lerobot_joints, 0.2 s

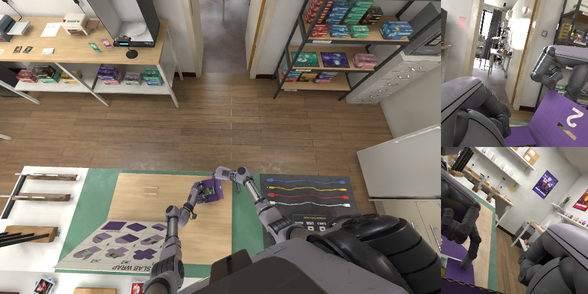R joints -9 -6 74 68 -47 -100, 348 -36 79, 25 36 -90, 52 73 44, 9, tips 16 18 108, 22 42 64, 5 40 64, -11 38 59, -27 36 54. L joints -4 2 47 105 -53 -80, 283 40 51, -2 -81 -59, -95 20 -24, 25, tips 16 -1 124, 22 -42 64, 5 -40 63, -14 -86 124, -27 -36 54. Torso joints 760. Base. Camera 210 -19 1026, 31 -12 -94, -36 -93 0
{"right_j1.pos": -9.4, "right_j2.pos": -6.2, "right_j3.pos": 74.4, "right_j4.pos": 68.4, "right_j5.pos": -47.3, "right_j6.pos": -99.7, "right_grip.pos": 9, "right_thumb_x.pos": 15.5, "right_thumb_y.pos": 17.6, "right_thumb_z.pos": 108.2, "right_index_x.pos": 21.7, "right_index_y.pos": 42.0, "right_index_z.pos": 63.8, "right_middle_x.pos": 5.0, "right_middle_y.pos": 40.3, "right_middle_z.pos": 63.7, "right_ring_x.pos": -11.3, "right_ring_y.pos": 37.8, "right_ring_z.pos": 58.5, "right_little_x.pos": -26.9, "right_little_y.pos": 36.4, "right_little_z.pos": 54.2, "left_j1.pos": -3.6, "left_j2.pos": 1.8, "left_j3.pos": 46.5, "left_j4.pos": 104.7, "left_j5.pos": -53.2, "left_j6.pos": -80.4, "left_grip.pos": 26, "left_thumb_x.pos": 15.5, "left_thumb_y.pos": -1.1, "left_thumb_z.pos": 124.3, "left_index_x.pos": 21.6, "left_index_y.pos": -41.7, "left_index_z.pos": 63.9, "left_middle_x.pos": 5.0, "left_middle_y.pos": -40.0, "left_middle_z.pos": 63.4, "left_ring_x.pos": -14.2, "left_ring_y.pos": -85.7, "left_ring_z.pos": 123.8, "left_little_x.pos": -26.9, "left_little_y.pos": -36.4, "left_little_z.pos": 54.4, "t1.pos": 760.4, "forward.pos": 0.0, "left.pos": 0.0, "turn_left.pos": 0.0}

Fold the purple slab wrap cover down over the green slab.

{"right_j1.pos": -8.9, "right_j2.pos": -6.7, "right_j3.pos": 72.9, "right_j4.pos": 73.3, "right_j5.pos": -47.4, "right_j6.pos": -104.2, "right_grip.pos": 8, "right_thumb_x.pos": 14.9, "right_thumb_y.pos": 17.8, "right_thumb_z.pos": 107.9, "right_index_x.pos": 21.7, "right_index_y.pos": 42.0, "right_index_z.pos": 64.0, "right_middle_x.pos": 5.0, "right_middle_y.pos": 40.3, "right_middle_z.pos": 63.4, "right_ring_x.pos": -10.8, "right_ring_y.pos": 37.2, "right_ring_z.pos": 59.0, "right_little_x.pos": -27.1, "right_little_y.pos": 35.9, "right_little_z.pos": 54.5, "left_j1.pos": -3.7, "left_j2.pos": 1.8, "left_j3.pos": 46.5, "left_j4.pos": 104.7, "left_j5.pos": -53.2, "left_j6.pos": -80.4, "left_grip.pos": 26, "left_thumb_x.pos": 15.5, "left_thumb_y.pos": -0.4, "left_thumb_z.pos": 124.3, "left_index_x.pos": 21.2, "left_index_y.pos": -41.8, "left_index_z.pos": 64.1, "left_middle_x.pos": 5.0, "left_middle_y.pos": -39.9, "left_middle_z.pos": 63.4, "left_ring_x.pos": -14.8, "left_ring_y.pos": -89.2, "left_ring_z.pos": 120.7, "left_little_x.pos": -27.2, "left_little_y.pos": -36.4, "left_little_z.pos": 54.3, "t1.pos": 760.4, "forward.pos": -0.1, "left.pos": 0.1, "turn_left.pos": 0.0}
